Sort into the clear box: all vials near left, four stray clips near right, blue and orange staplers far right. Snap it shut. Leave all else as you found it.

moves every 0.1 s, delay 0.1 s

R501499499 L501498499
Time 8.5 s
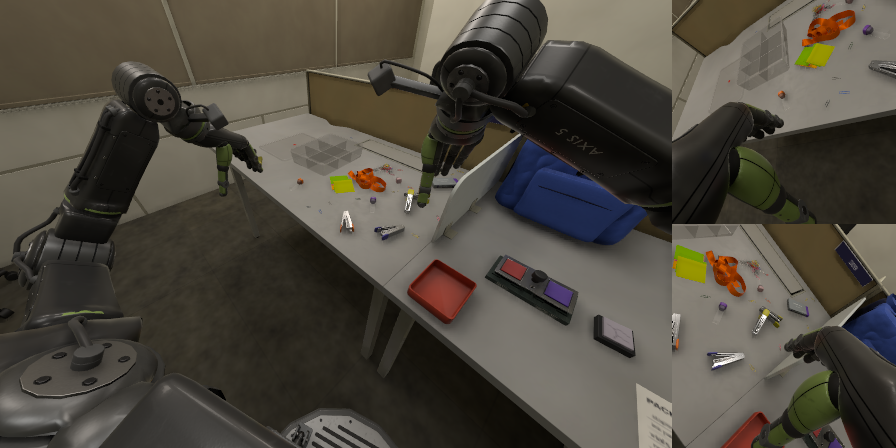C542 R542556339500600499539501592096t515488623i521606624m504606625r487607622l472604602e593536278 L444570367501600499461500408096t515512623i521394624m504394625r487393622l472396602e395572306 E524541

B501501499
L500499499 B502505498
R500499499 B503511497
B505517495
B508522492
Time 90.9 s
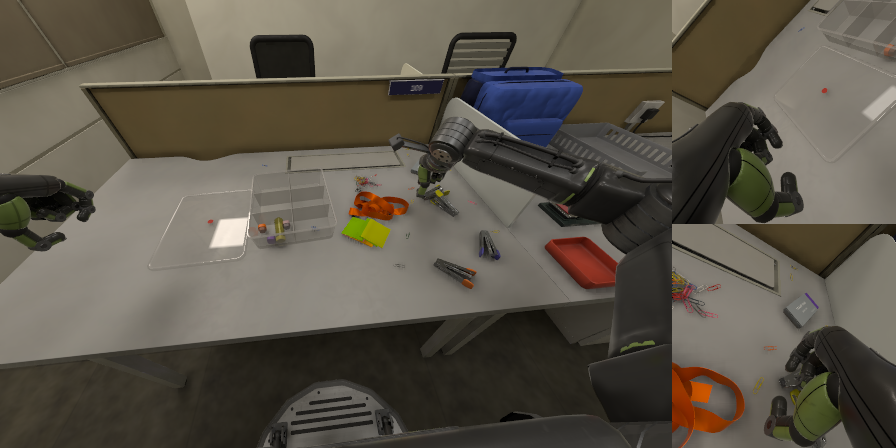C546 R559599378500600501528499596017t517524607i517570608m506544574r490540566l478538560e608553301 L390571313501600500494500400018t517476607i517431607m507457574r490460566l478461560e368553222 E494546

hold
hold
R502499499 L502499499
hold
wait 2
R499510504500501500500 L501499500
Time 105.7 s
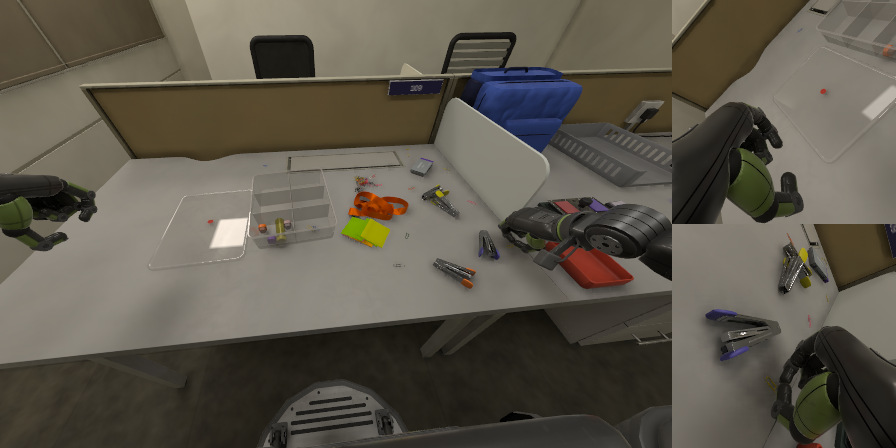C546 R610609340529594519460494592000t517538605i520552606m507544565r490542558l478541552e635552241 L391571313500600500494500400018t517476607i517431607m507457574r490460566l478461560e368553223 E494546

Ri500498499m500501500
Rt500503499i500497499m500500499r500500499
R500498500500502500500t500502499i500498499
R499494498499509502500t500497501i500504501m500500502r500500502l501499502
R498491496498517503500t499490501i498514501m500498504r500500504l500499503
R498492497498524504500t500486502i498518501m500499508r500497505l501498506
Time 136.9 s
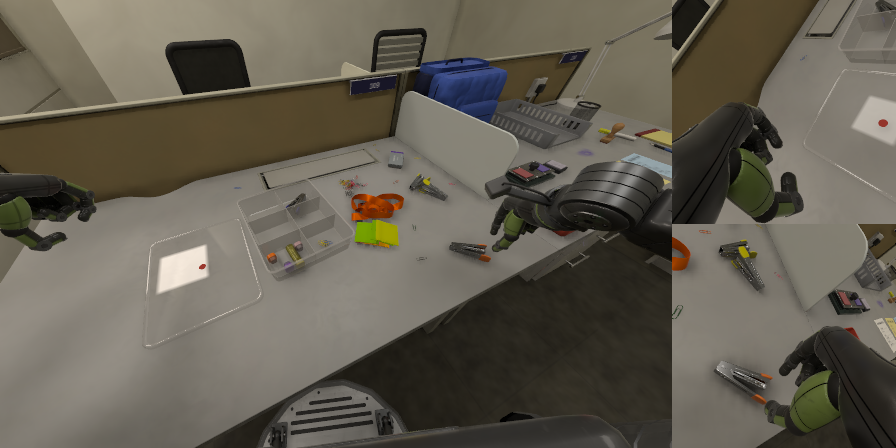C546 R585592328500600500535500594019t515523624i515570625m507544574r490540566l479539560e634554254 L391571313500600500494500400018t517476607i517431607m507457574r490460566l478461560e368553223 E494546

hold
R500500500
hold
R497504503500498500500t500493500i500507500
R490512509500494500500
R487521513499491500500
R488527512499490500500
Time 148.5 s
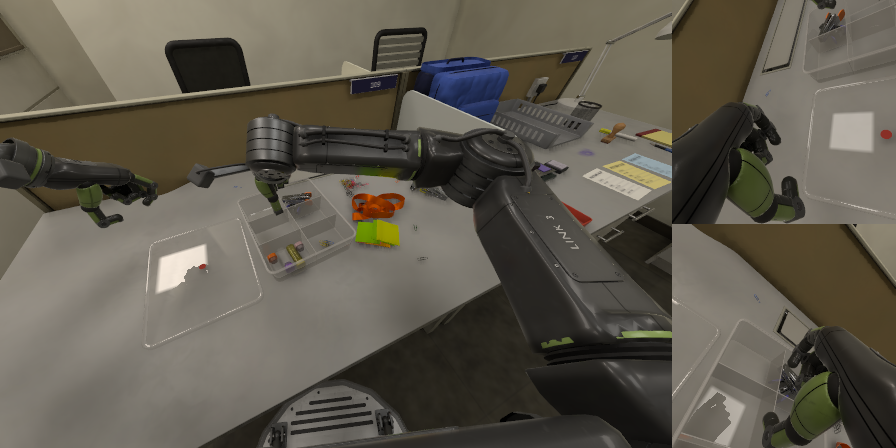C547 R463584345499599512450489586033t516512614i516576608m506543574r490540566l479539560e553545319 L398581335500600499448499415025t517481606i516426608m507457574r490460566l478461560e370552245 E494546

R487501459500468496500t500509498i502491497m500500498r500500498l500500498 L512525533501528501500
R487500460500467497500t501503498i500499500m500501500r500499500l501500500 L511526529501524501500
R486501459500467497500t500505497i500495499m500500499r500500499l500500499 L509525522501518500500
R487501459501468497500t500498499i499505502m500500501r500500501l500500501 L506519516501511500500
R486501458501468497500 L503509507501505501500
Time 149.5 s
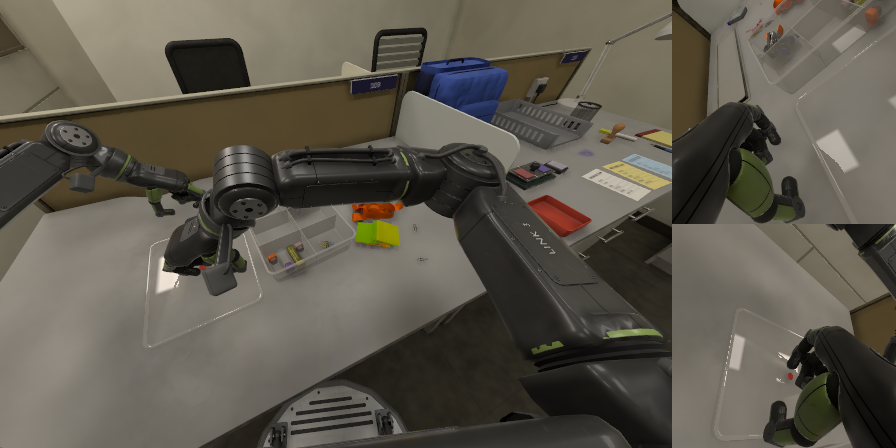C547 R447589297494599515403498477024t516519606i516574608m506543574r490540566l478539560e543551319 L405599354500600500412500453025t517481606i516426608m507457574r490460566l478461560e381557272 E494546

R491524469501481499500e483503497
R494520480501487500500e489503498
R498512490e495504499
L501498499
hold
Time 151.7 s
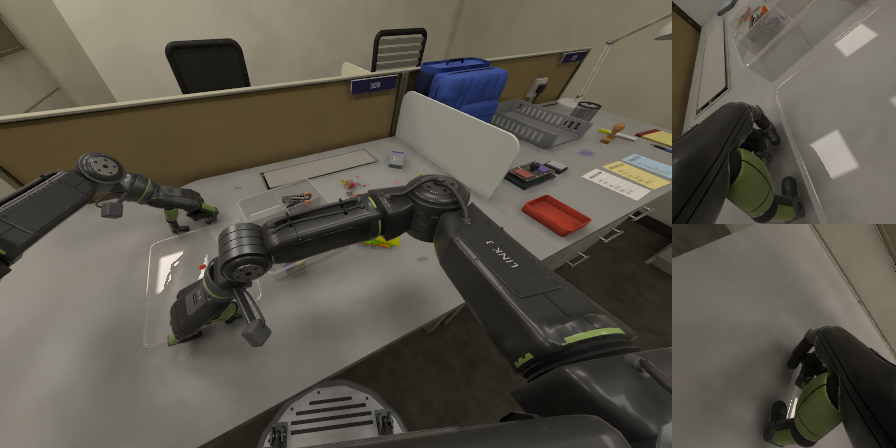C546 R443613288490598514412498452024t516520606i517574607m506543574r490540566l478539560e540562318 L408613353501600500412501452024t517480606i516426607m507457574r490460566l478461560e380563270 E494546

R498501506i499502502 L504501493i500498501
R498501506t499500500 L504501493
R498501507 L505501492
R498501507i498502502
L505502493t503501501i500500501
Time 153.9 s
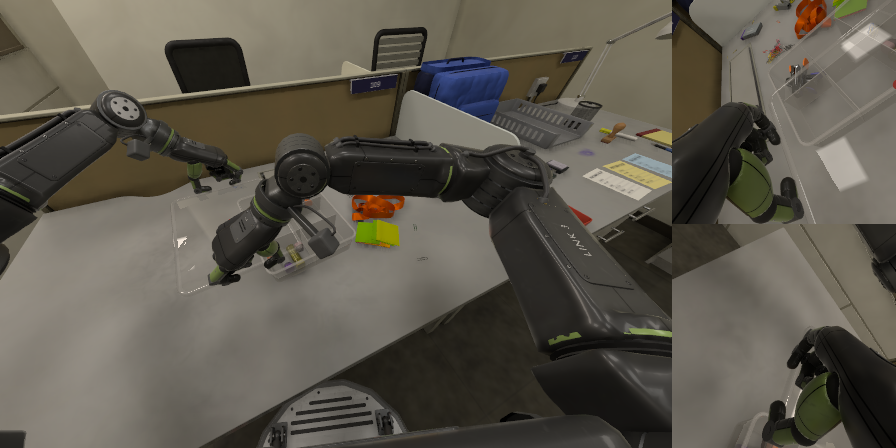C547 R466588304489598514414498448025t517519606i516575608m506543574r490540566l478539560e563551319 L430589365501600501414501449025t515481606i516425608m507457574r490460566l478461560e389552282 E494546

R538497530500500500500t496499499 L542498518
R536498529 L541499517
R532500527t497499499 L538500515
R527502523t498499499e521503493 L532503512t506501501i501501500
R517508516 L523509505500500500500
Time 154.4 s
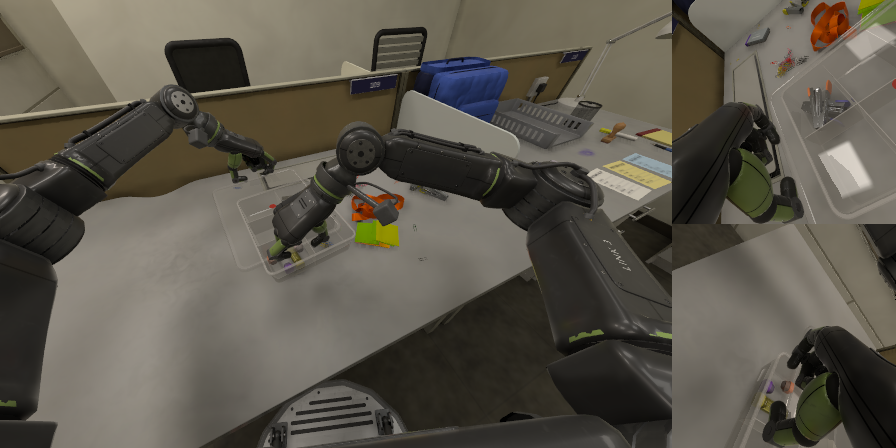C547 R485590316490599513415498447025t517519606i516574607m506543574r490540566l478539560e580556316 L447590377500600500414501448025t515480606i516425607m507457574r490460566l478461560e403552294 E494546

R507511510501501500500t499499500 L513513500
R500508507t500499500 L507509497i501502499
Rt500499500
Rt501499500
Li501502500
R500497505t501499500 L506500495
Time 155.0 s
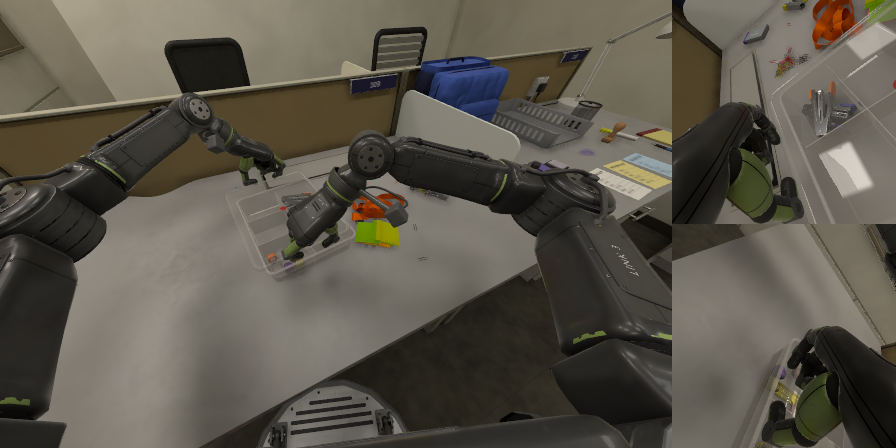C547 R488594319490599514416499446025t518519606i516574607m506543574r490540566l478539560e585557314 L451594379500600500415500448025t515480606i516425607m507457574r490460566l478461560e408554297 E494546

R503500507501502500500t501500500 L511505497501501498500
R507502509502503498500t499500500i498501500 L515510499502502497500e502507501
R505502509502503498500t498502500i500498500 L512510499502502497500t506501500e500506499
R501500507502503498500t497504500i500495499m500500497r500500497l501501498 L507508497501501497500
R499500505t498507499i501492498 L505506495
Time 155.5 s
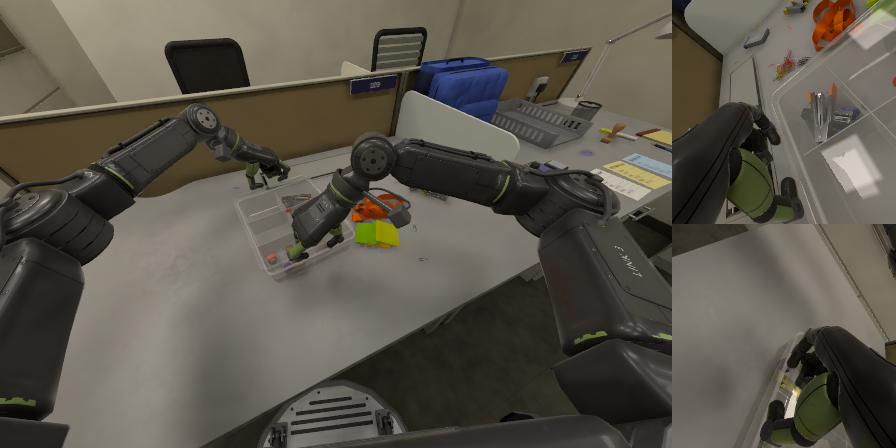C547 R491596320493599515415502447025t519519606i517575607m506543574r490540566l478539559e585557314 L454598380504600503414505448025t516481606i516426608m507457574r490460566l478461560e408556298 E494546

Ri500493498m500500497r500500497l501501497 L504503495
Rt498504499i499497499m500500497r500500497 L505502495
Rt498501500i499500501m500500497r500500497l500500498 Li501501499
Rt498499501i498502501m500500497r500500497l500500498
Rt498497501m500500497r500501498l500500498
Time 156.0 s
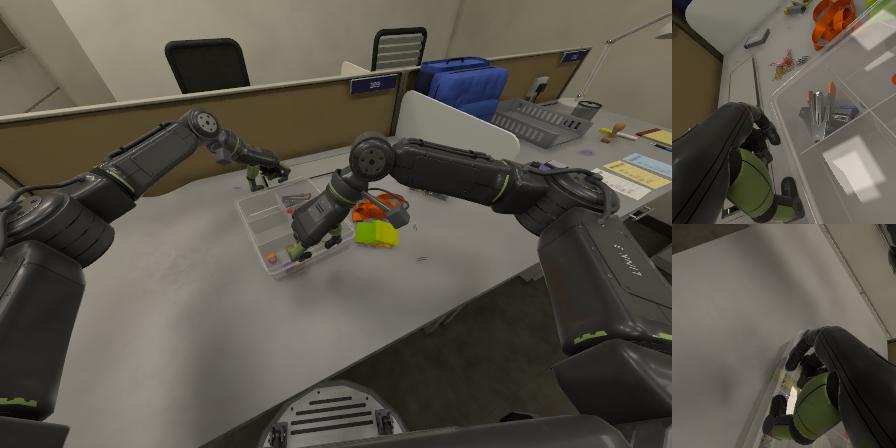C547 R491596320494599516415503448017t518525605i519570606m506543568r490540561l479540555e585557314 L454599380505600503415506448025t516481606i516426607m507457574r490460566l478461560e408557297 E494546

Ri498503501m500500499
R500498505t498496501m500500501r500501501l500500501 L506499496
R501498506m500500503r500500502 L507498497
R503498507i498503501m500500503r500500503l500499502 L509498497
R504497506t498497501m500500503l500499502 L510498497
R504497506500501502500i498503501r500500502 L510498497500501501500t505500500
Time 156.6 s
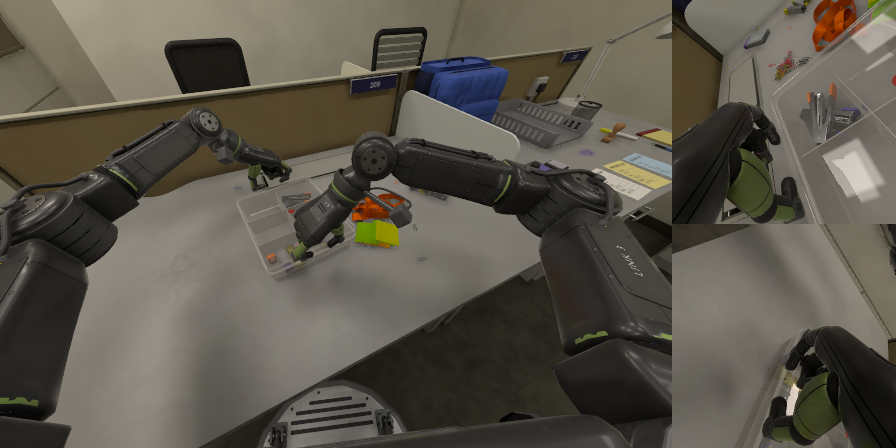C547 R493596321494599516415504447020t518523605i518571606m506543570r490541562l478539556e587557313 L455599381505600503415505448025t516481606i516426607m507457574r490460566l478461560e409557298 E494546

R504497505499501503500m500500502 L510498496500501502500i501500500
R504498502l501500501 L510498494499501502500
R503498500499502502500r500500501 L509498492
R501498499 L508499491499500501500
R501499500500502502500 L507499491
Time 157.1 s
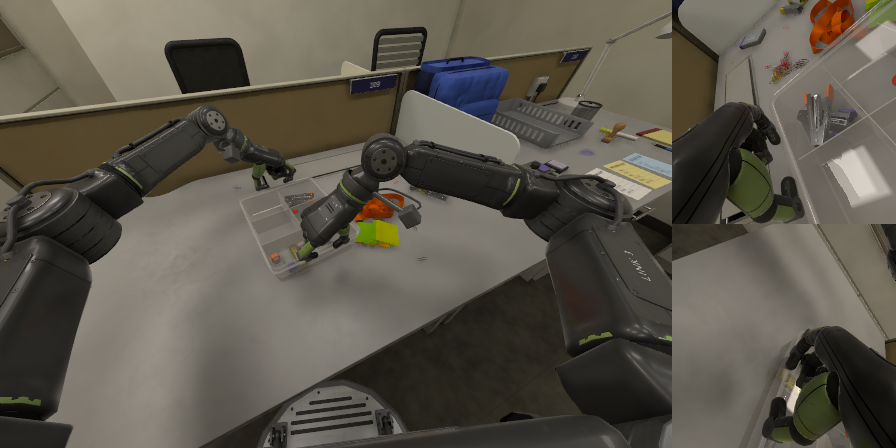C547 R495596320492599514415500447020t518522606i518572607m506543572r491541564l479539558e589559312 L457599380502600502414503449025t516480606i516425607m507457574r490460566l478461560e410556299 E494546

R501501500m500500501 L507499491499501501500
R500502501500501502500 L506500492i500501500
R499502502 L506500493
R499502503
R499502503l500500501 L506500494
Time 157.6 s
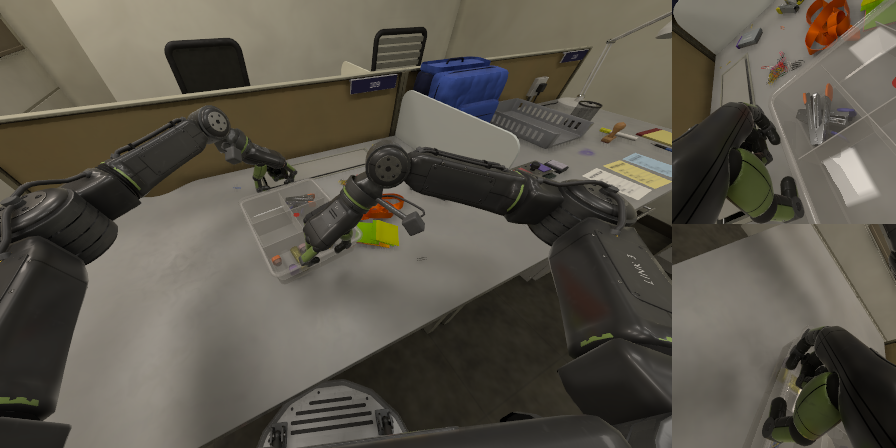C547 R495598319490599514415499447021t518522605i518572607m506543573r491541564l479539558e591560311 L458599379501600501414501449025t516480606i516425608m507457574r490460566l478461560e410556298 E494546

Lt505501500
R499500504
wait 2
R498501504 L505502495
R498502504 L505503495
R499503504 L505504495t505501501
R499504504 L505506495
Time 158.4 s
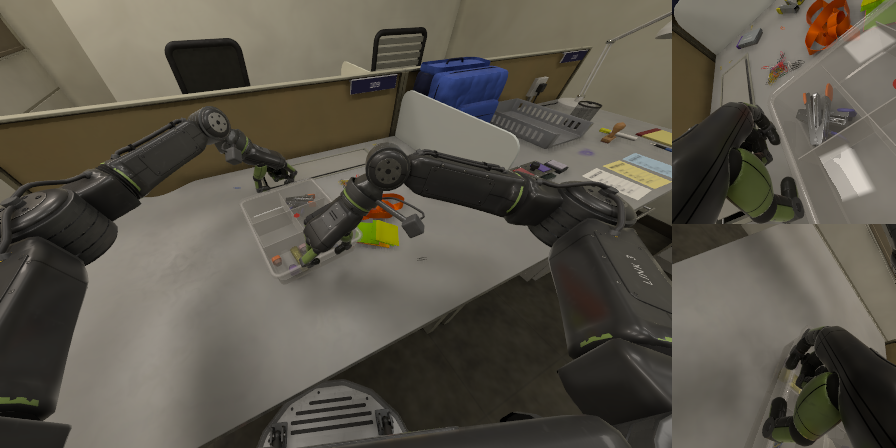C547 R495599319490599514415499448021t518522605i518572607m506543573r491541564l479539559e591561311 L458599379501600501414502448025t516481606i516426607m507457574r490460566l478461560e409556298 E494546

L505507495
R498505504 L505507495
hold
hold
R503496496 L500495503499501501500t504507504i499494504
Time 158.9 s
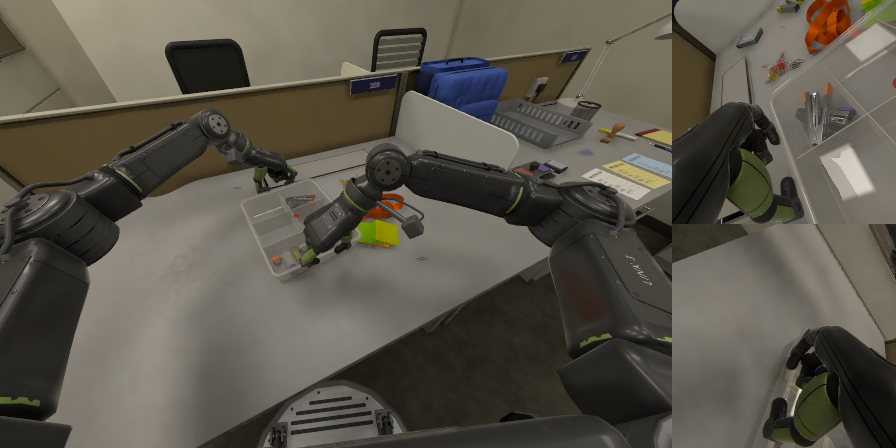C546 R495599319490598515415499448021t517522605i518572607m506543573r491541564l479539559e591561312 L458600379502600501415502448025t516480606i516426607m507457574r490460566l478461560e409557299 E494546

R508484489t499496503i498504503r500499501 L496481509t501514512i499488511
R508464490499502501500t498493506i498508507m500500501e507481497 L493460506501498501500t500515511
R506452498499504500500t499490509i499509508r500500502l500500501 L493447493501495501500t497505505i500495504
R508458513498507499500t499492506i499508506m500500501 L490456475501492501500t497498499i500501499e471476484
R512472527497509498500t499495504 L487474461500491500500e456485472
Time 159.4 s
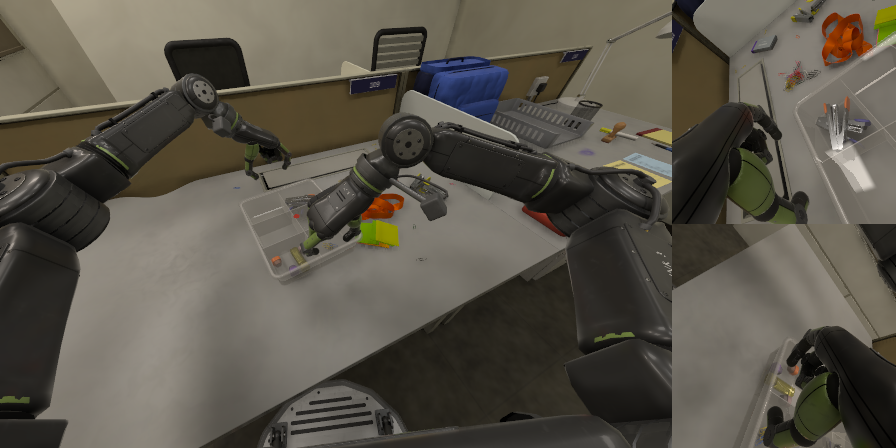C547 R499584317490599514412498452035t515513613i515582615m506543574r491540566l479539559e594554310 L456583379500600501417501445044t517494617i515414617m507457574r490460566l478461560e411550299 E494546

R516479538496511498500 L484484453499489500500t499498499e453491466
R520483547496513498500t500499501 L483487445499487500500e452493458
R523486552495515498500 L481488439499485500500e454493452
R524486555495517498500 L480487435500484500500e459491448
R524487556495517498500 L480487434499484500500
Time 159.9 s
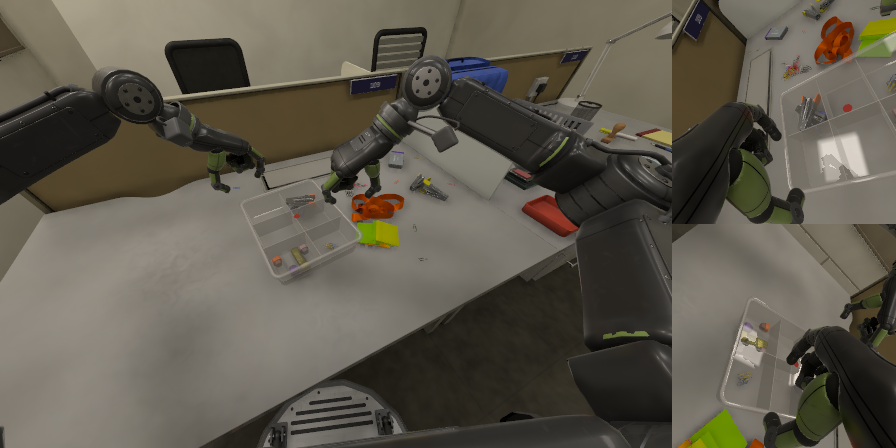C547 R509574341496600507403498475039t515509616i515585616m506543574r491541566l479539560e594549310 L447575351500600501432501426040t515490616i515416616m507457574r490460566l478461560e386543278 E494546

R523488554496515498500 L480488437499485500500
R521489548497512498500 L482489444499488500500
R517492539498508499500e481489508 L485491453498492500500
R513494529499505499500 L489493465498495501500
R507496516 L495496481499497501500
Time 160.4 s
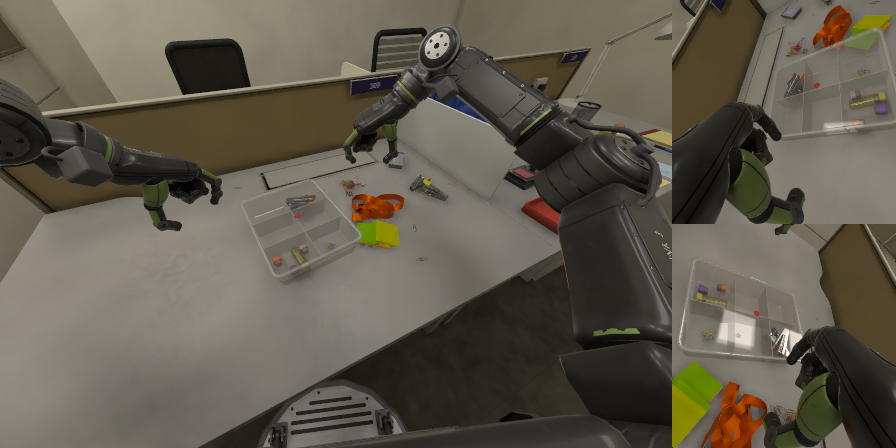C547 R520569367499600499400499497039t515509616i515585616m506543574r491541566l479539560e586545314 L438570321500600501450501413040t515490616i515416616m507457574r490460566l478461560e372543252 E494546

L499498494
R501499500
hold
hold
hold
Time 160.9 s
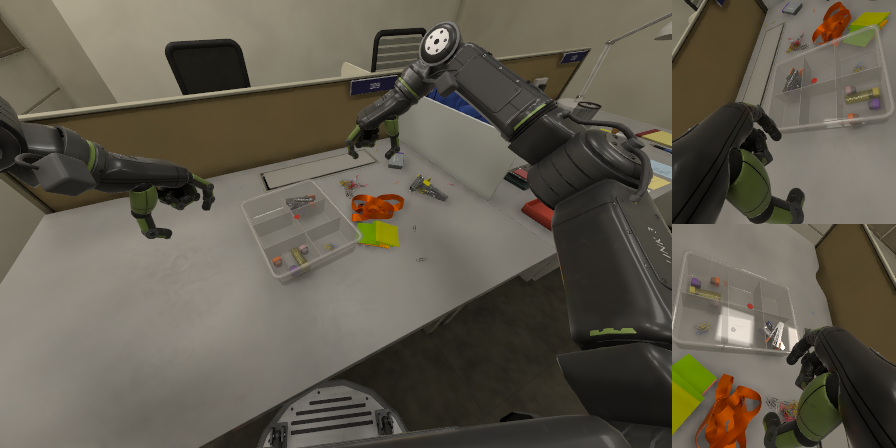C547 R521569370500600500400500498039t515509616i515585616m506543574r491541566l479539560e583544314 L437569318500600500451500413040t515490616i515416616m507457574r490460566l478461560e371544248 E494546

hold
hold
hold
hold
hold
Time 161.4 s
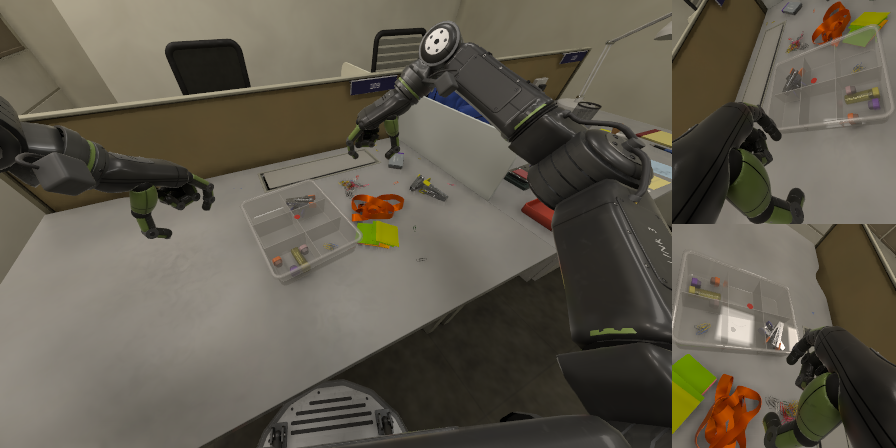C547 R521569370500600500400500498039t515509616i515585616m506543574r491541566l479539560e583544314 L437569318500600500451500413040t515490616i515416616m507457574r490460566l478461560e371544249 E494546

done
